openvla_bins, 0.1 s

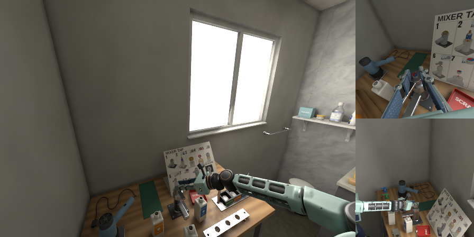R 14 378 677, -76 37 53, 49 -22 85, 27. Base. Camera 727, 0 -97 -26

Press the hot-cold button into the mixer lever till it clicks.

128 127 128 123 130 120 49 128 128 128
